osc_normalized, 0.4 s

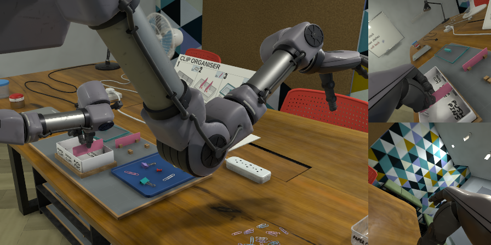R 691 -244 335, 47 -32 -82, 79 -27 55, 96, tips 15 -12 123, 26 105 124, 5 106 125, -16 106 122, -40 102 103. L 333 392 88, 4 7 -100, -5 -100 -7, 0, tips 15 -40 124, 21 -53 124, 5 -52 124, -12 -43 56, -28 -40 50. Base. Camera -163 -626 589, 62 70 -37, 75 -66 0

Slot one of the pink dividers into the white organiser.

[0.000, 0.000, 0.000, 0.000, 0.000, 0.000, -1.00, 0.000, 0.000, 0.000, 0.000, 0.000, 0.000, 0.000, 0.000, 0.000, 0.000, 0.000, 0.000, 0.000, 0.000, 0.000, 0.001, 0.002, -0.012, 0.000, 0.000, 0.000, 1.00, 0.000, 0.000, 0.000, 0.000, 0.000, 0.000, 0.000, 0.000, 0.000, 0.000, 0.000, 0.000, 0.000, 0.000, 0.000, 0.000, 0.000, 0.000]
